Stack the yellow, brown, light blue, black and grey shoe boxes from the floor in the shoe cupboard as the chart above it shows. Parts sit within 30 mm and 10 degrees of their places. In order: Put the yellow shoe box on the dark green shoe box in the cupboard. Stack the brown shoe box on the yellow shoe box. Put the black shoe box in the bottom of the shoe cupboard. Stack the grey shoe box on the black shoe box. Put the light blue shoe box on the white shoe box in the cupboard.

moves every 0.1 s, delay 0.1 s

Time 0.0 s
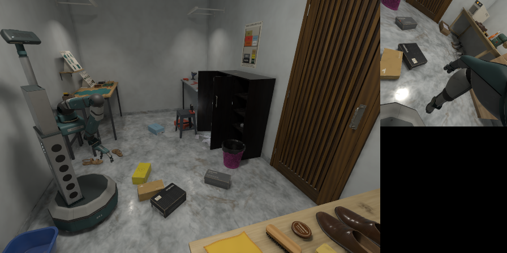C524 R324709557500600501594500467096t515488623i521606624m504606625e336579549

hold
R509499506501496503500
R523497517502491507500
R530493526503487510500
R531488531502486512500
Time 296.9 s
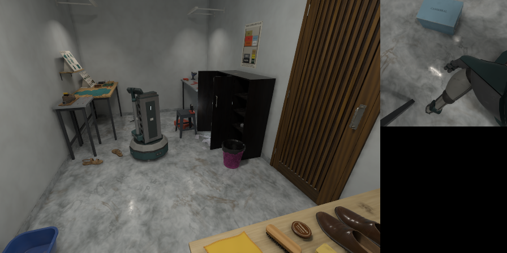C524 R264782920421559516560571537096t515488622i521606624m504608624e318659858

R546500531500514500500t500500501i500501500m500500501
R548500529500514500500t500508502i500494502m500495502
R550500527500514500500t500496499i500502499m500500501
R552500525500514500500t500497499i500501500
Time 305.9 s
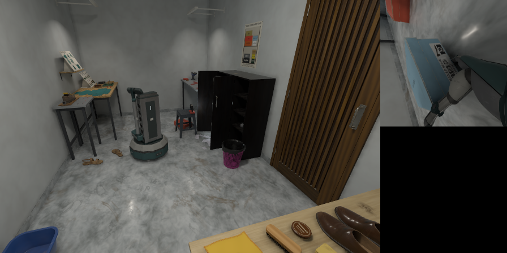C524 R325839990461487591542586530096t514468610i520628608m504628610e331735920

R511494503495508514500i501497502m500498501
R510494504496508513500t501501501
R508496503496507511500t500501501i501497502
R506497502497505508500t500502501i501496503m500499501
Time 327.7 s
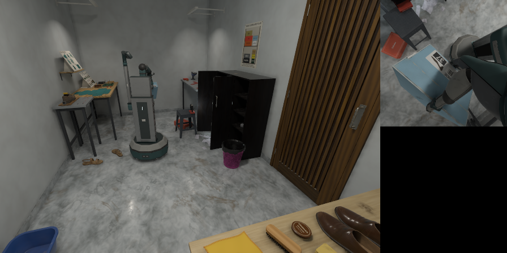C524 R348628951473567569537573443096t515489623i522611620m505611622e346550843

B500500418
B500500420
B500500424
B500500429
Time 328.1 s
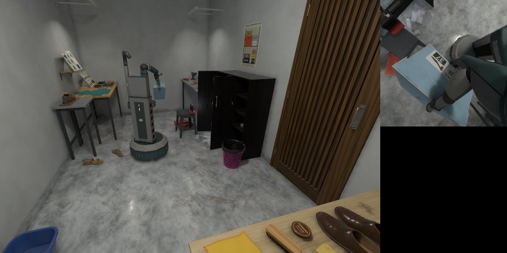C524 R379628946491567573521573435096t515489623i522611620m505611622e351550843

B500500433
Rt501526502i498467506 B500500437
R496498501 B500500443
B500500450
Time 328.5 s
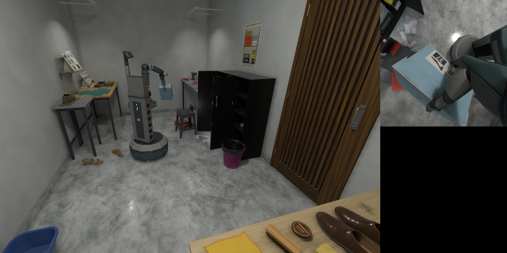C524 R404628937506567574508573432096t515489623i522611620m505611622e355550841

B500500457
B500500463
B500500470
B500500478
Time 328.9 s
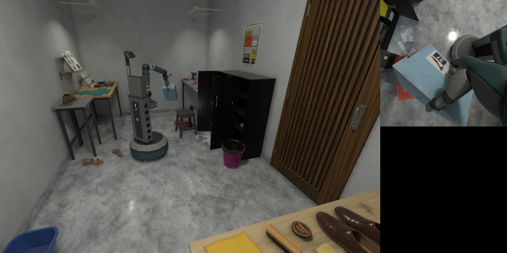C524 R418628928516567572498573432096t516489623i521611620m505610622e357550840

R496499502 B500500486
B500500493
B503500494
B509500487
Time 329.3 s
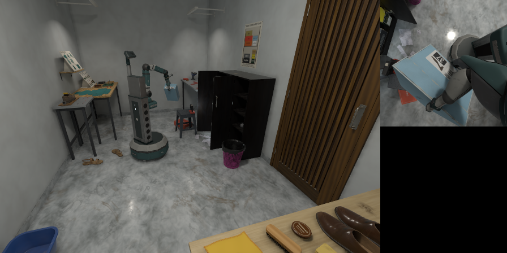C524 R423628924519567571495573432096t516489623i521611620m505610622e358550839

B517500475
B524499463
R499498501 B531499453
B537498445
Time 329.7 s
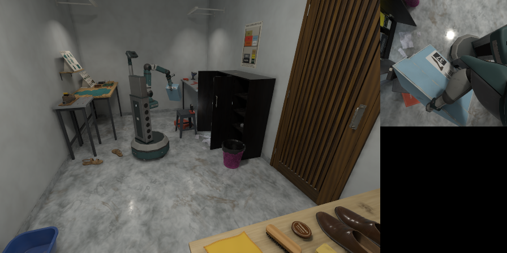C524 R434628924524567570491573433096t516489623i521611620m504610622e363550844

Rt499526502i500468506 B543498437
B547497430
R499499502 B549497425
R499499501 B551496422
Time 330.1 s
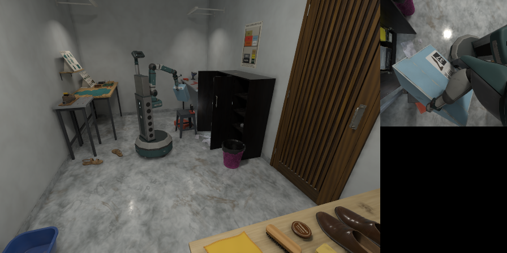C524 R463628919537567564478573435096t515489623i521611620m505610622e378550853

B552496421
B552496423
B550496426
B547497430
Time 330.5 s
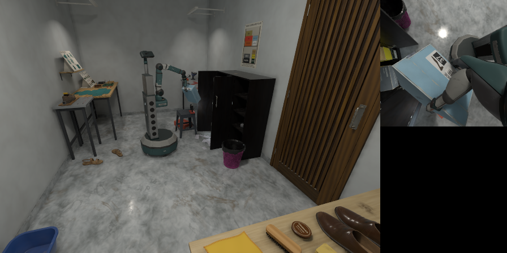C524 R498629905551567554464573442096t515489623i522611620m505611622e400550861

B543497437
B539498443
R498498503 B533498452
B526499461
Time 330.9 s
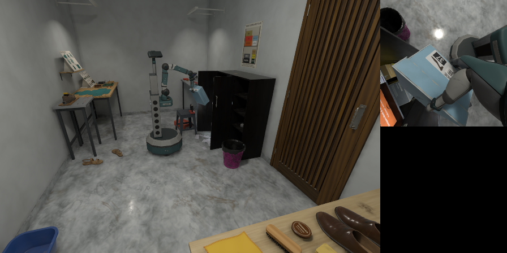C524 R524629887560567543453573451096t515489623i522611620m505611622e419550863

B518499472
B511499483
R498498504
hold
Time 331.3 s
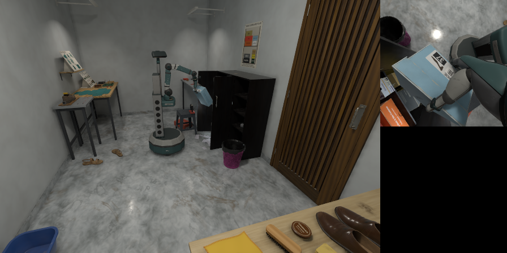C524 R534628877564567537449573455096t515489623i522611620m505611622e428550863

hold
hold
R499498503
hold
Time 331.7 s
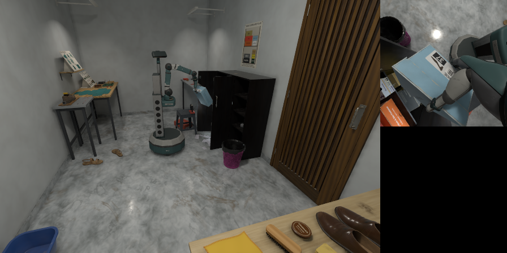C524 R534629878564567537449573455096t515489623i522611620m505611622e428550863

hold
hold
R505515499503502491500 B500500500
R510531498504505484500
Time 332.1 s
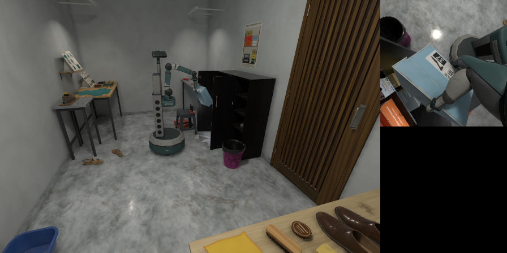C524 R534628878564567537449573455096t515489623i522611620m505611622e428550863

R511537499505506481500
R511537500506506481500
R510537499506506481500
R511537499506506481500
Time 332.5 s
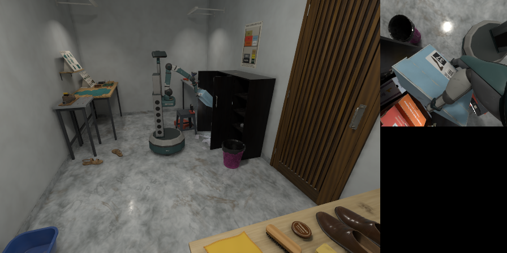C524 R540643877581548534465586463096t515490623i522611620m505611622e430550863

R511538499507505480500
R512538499507505480500
R512537498507505481500
R512537498507505481500
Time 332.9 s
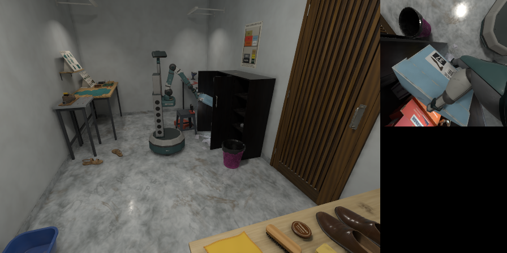C524 R547661876593519530489596473096t514490623i522611620m504611622e450554866

R512538498508504480500
R513538498508504480500t502526502i498467506
R513538498508504480500
R513537497508503480500
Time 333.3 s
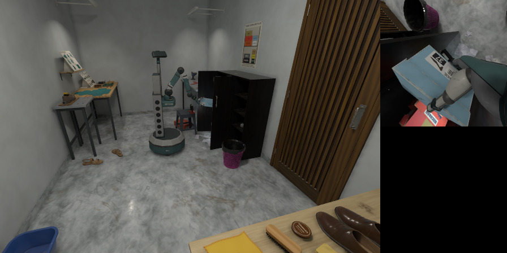C524 R552675875597495525510598481096t514490623i522611620m504611622e472565868

R512533497507503481500
R510528498507502484500
R507519499505501488500
R504511499503501491500
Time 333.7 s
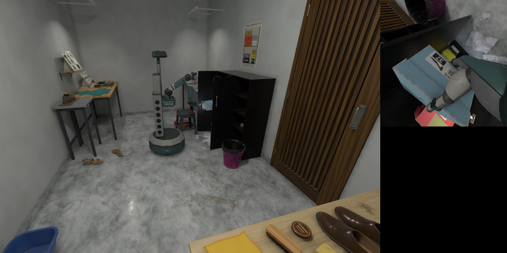C524 R557688874594471520531594489096t514490623i521612620m504611622e494588870

R502505499
R501502500502500496500
R500500500502500496500
hold
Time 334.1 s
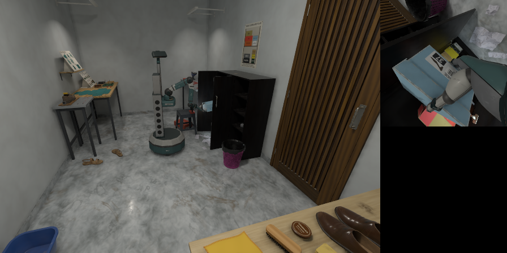C524 R558692873592466518536593491096t514490623i521612620m504611622e498595870

R501498501501500496500
hold
hold
R500498500502500496500
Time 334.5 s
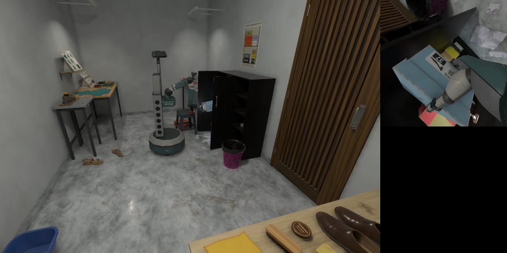C524 R559692873592464518538592491096t514490623i521612620m504611622e499596870

hold
hold
hold
hold
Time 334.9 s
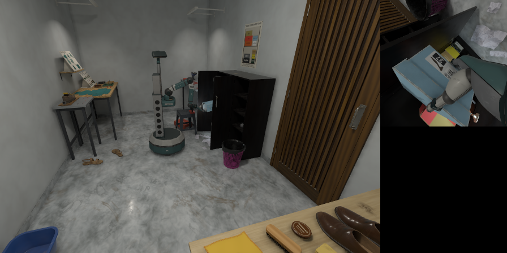C524 R559692873591464518538592491096t514490623i521612620m504611622e499596870

hold
R500498499
hold
R500498500501500497500
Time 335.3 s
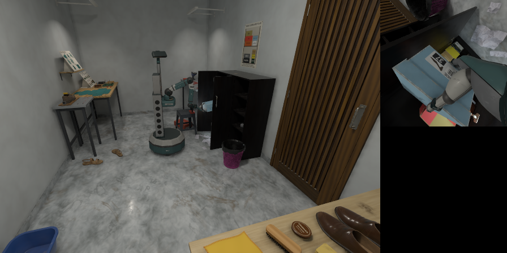C524 R558692873591464518538592491096t514490623i521612620m504611622e499596870

hold
hold
R521491498500501504500
R540484495500502510500
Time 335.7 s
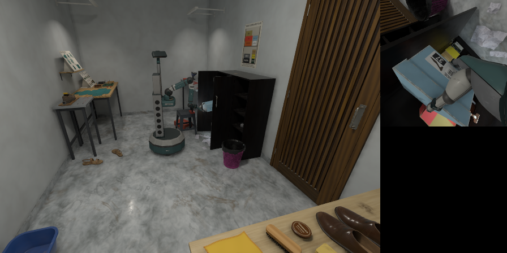C524 R559692873592465518537593491096t514490623i521611620m504611622e499596870

R546486498500501509500
R545495502501500505500
R544501507
R543502510501499498500
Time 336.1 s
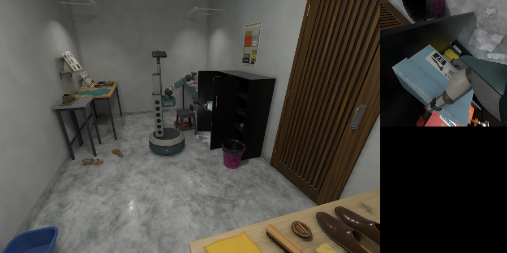C524 R579689872596479517523597489096t514490623i521612620m504611622e494588868

R543501512501498497500
R543501512
R543501512501499497500
R543500512501499497500
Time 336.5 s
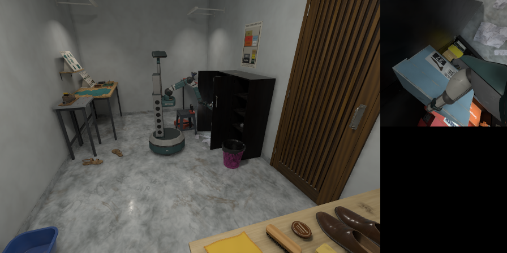C524 R598690876596479518523597490096t514490623i521612620m504611622e498595869

R542500513501499497500
R542500513501499497500
R540500513501499497500
R539500513501499497500
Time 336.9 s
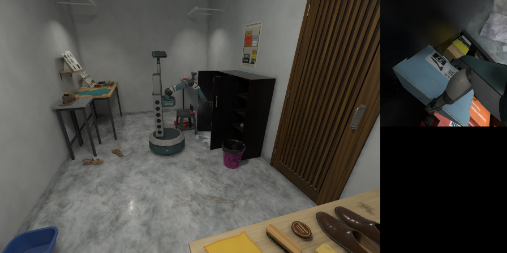C524 R617691881596479520523597490096t514490623i521612620m504611622e503605871

R537500512501499497500
R533501511
R525503508
R516505506
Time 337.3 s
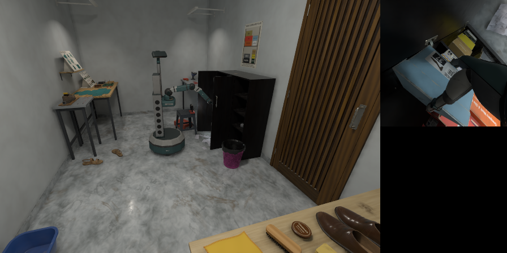C524 R632692886596480521523597490096t514490623i521612620m504611622e506617873

R507507504
R501510502500500500500t501520502i499475505m501488502
Rt499507502i500492503m500496501
Rt497499500i501501499m500502499
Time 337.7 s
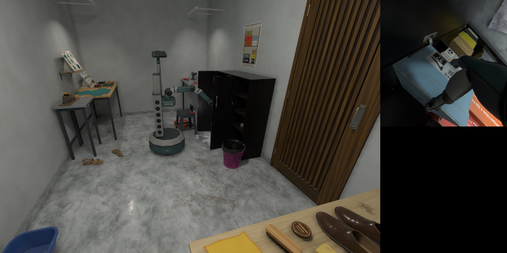C524 R635695887596480521523597491096t519489623i520611620m504610622e507625873

Rt496498500i501504498m500504498
R501501498t497499499i501506496m500506496
Rt497490494i501515488m500513490
Rt498482487i501517486m500514490
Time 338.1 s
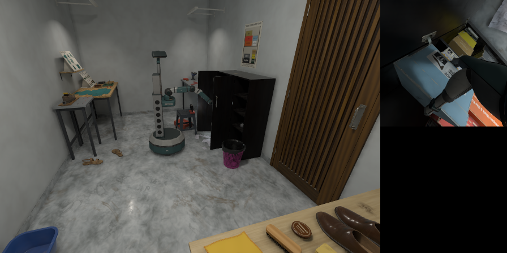C524 R635695887595479521524597491096t516483621i521617616m504615619e508626873

Rt498485489i500511492m500507496
Rt498496496i500500501m501499502
Rt501502501i500493507
Ri500492507
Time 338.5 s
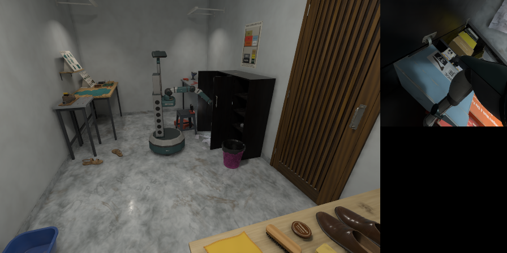C524 R635695887595479521523597491096t514469612i521628609m504624614e508626873

Rt501502501
hold
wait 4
R500500499
hold
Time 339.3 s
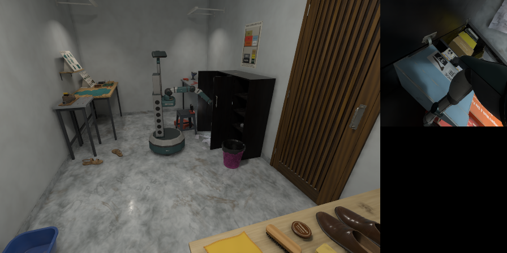C524 R635695887595479521523597490096t515471613i521622613m504623615e508626873

hold
hold
R486500496
R472498493
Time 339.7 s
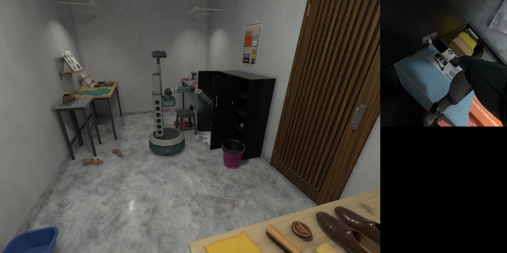C524 R634696886595479521523597490096t515471613i521622613m504623615e508626873

R469490493500500501500
R475482496500500503500
R489472502499500504500
R503467507499499504500
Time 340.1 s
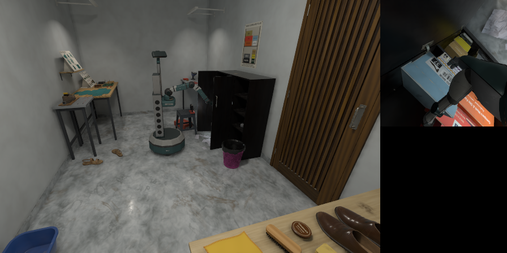C524 R623690884596482521520597490096t515471613i521622613m504623615e505611872

R515478508
R521491507
R523499507
R522499507500499500500
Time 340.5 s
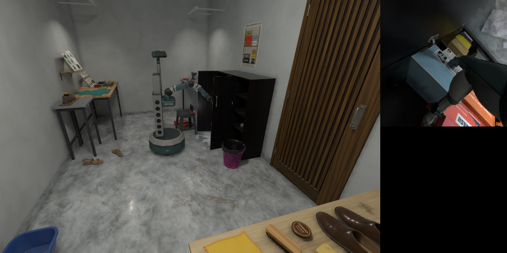C524 R629683887596485522518598490096t515471613i521622613m505623615e503608873

R522500507
R522500507m499500500
R523500507
R518499505
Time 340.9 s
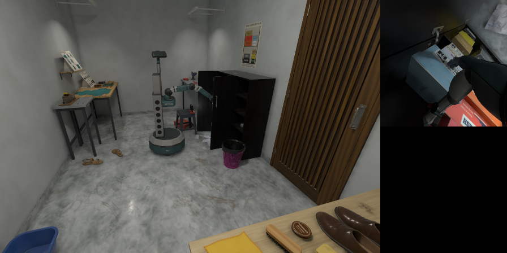C524 R639683890596486523517598490096t515471613i521622613m504623614e506618874

R494497498500500501500
R467493490500501502500m500499501
R452487485500501503500
R449485485499501505500
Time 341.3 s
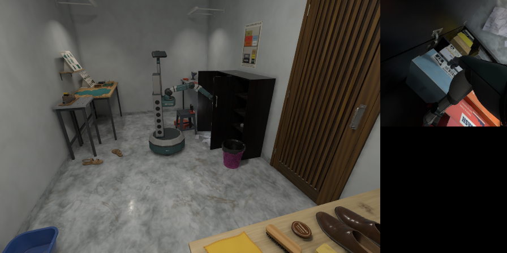C524 R633681888597488522515598489096t515471613i521622613m504623615e505614874

R454484487499501507500
R461484488499501507500
R472488491499501505500
R482493494500501503500
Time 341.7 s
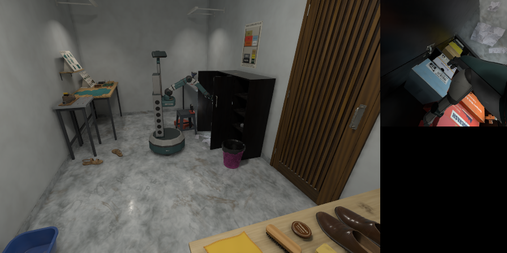C524 R614674883598497521506599488096t515471613i521622613m504622615e496591871

R490497496
R495498498500500501500
hold
hold
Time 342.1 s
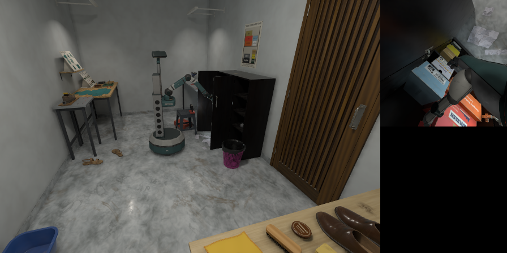C524 R611673882598499521504599488096t515471613i521622613m504622615e493586870

hold
R468495496493496506500t500498499i500501499m500502498
R436491492487492511500t500496498i500503498m500504497
R422487490486490513500
R424490491486489514500t500497497i500504497m500504497
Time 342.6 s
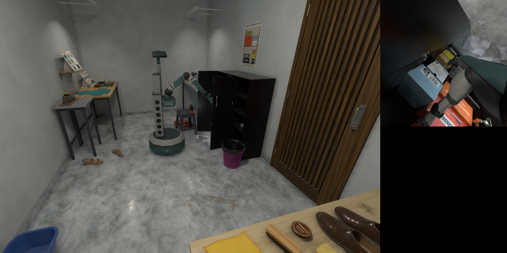C524 R597671880596508526497598479096t515469612i521624612m504624613e485577869

R425490491486487514500m500502498
R425489491486486514500t500497497i500503497m500503497
R426489492486483515500t500498498
R428489492485480515500t500498498i500502498m500502498
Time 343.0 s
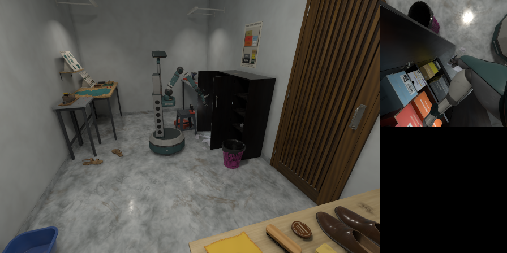C524 R564668876586533539485589458096t515466609i521628609m504628610e463560866

R437490493485477515500
R448491495485474514500
R462493497486471513500
R472494499487470511500
